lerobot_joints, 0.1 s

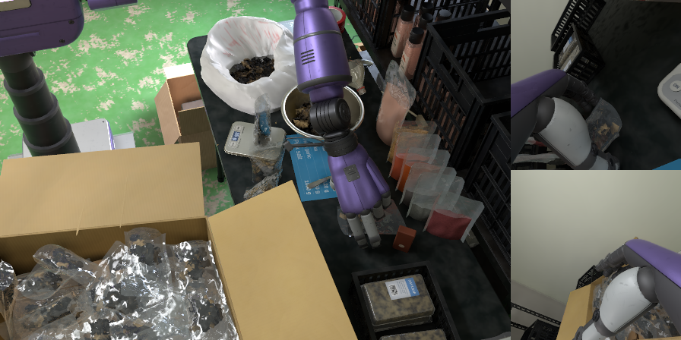R joints 35 14 -18 134 -142 69 -80, 687 -13 1224, 15 99 -6, 98 -16 -14, 168, tips 26 -18 216, 37 182 218, 7 183 219, -22 184 213, -49 181 180. L joints -47 109 18 87 -117 24 -148, 754 898 785, 1 30 -95, -100 1 -1, 129, tips 27 -5 218, 41 -160 220, 11 -160 219, -17 -71 114, -37 -69 103. Torso joints 413. Camera 1552 389 2194, -59 15 -79, 25 97 0
{"right_j1.pos": 34.5, "right_j2.pos": 14.4, "right_j3.pos": -18.4, "right_j4.pos": 134.4, "right_j5.pos": -142.2, "right_j6.pos": 69.1, "right_j7.pos": -80.4, "right_grip.pos": 100, "right_thumb_x.pos": 26.2, "right_thumb_y.pos": -18.5, "right_thumb_z.pos": 216.2, "right_index_x.pos": 36.9, "right_index_y.pos": 182.3, "right_index_z.pos": 218.3, "right_middle_x.pos": 6.9, "right_middle_y.pos": 183.1, "right_middle_z.pos": 219.3, "right_ring_x.pos": -21.9, "right_ring_y.pos": 183.8, "right_ring_z.pos": 212.8, "right_little_x.pos": -49.1, "right_little_y.pos": 180.7, "right_little_z.pos": 180.0, "left_j1.pos": -47.4, "left_j2.pos": 108.8, "left_j3.pos": 17.9, "left_j4.pos": 87.1, "left_j5.pos": -116.9, "left_j6.pos": 23.7, "left_j7.pos": -147.9, "left_grip.pos": 77, "left_thumb_x.pos": 26.5, "left_thumb_y.pos": -4.9, "left_thumb_z.pos": 218.2, "left_index_x.pos": 41.2, "left_index_y.pos": -159.8, "left_index_z.pos": 220.0, "left_middle_x.pos": 10.7, "left_middle_y.pos": -159.8, "left_middle_z.pos": 219.3, "left_ring_x.pos": -17.3, "left_ring_y.pos": -70.7, "left_ring_z.pos": 114.0, "left_little_x.pos": -37.1, "left_little_y.pos": -68.7, "left_little_z.pos": 102.8, "t1.pos": 412.7}

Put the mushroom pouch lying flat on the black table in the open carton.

{"right_j1.pos": 34.5, "right_j2.pos": 14.4, "right_j3.pos": -18.4, "right_j4.pos": 134.4, "right_j5.pos": -142.2, "right_j6.pos": 69.1, "right_j7.pos": -80.4, "right_grip.pos": 100, "right_thumb_x.pos": 26.1, "right_thumb_y.pos": -18.5, "right_thumb_z.pos": 216.2, "right_index_x.pos": 36.9, "right_index_y.pos": 182.3, "right_index_z.pos": 218.3, "right_middle_x.pos": 6.9, "right_middle_y.pos": 183.1, "right_middle_z.pos": 219.3, "right_ring_x.pos": -22.0, "right_ring_y.pos": 183.8, "right_ring_z.pos": 212.8, "right_little_x.pos": -49.1, "right_little_y.pos": 180.7, "right_little_z.pos": 180.0, "left_j1.pos": -47.2, "left_j2.pos": 108.6, "left_j3.pos": 17.8, "left_j4.pos": 87.3, "left_j5.pos": -118.0, "left_j6.pos": 23.5, "left_j7.pos": -147.0, "left_grip.pos": 74, "left_thumb_x.pos": 26.5, "left_thumb_y.pos": -9.3, "left_thumb_z.pos": 218.1, "left_index_x.pos": 41.3, "left_index_y.pos": -157.6, "left_index_z.pos": 219.9, "left_middle_x.pos": 10.7, "left_middle_y.pos": -157.6, "left_middle_z.pos": 219.4, "left_ring_x.pos": -17.3, "left_ring_y.pos": -70.6, "left_ring_z.pos": 110.9, "left_little_x.pos": -36.6, "left_little_y.pos": -69.0, "left_little_z.pos": 100.7, "t1.pos": 412.5}
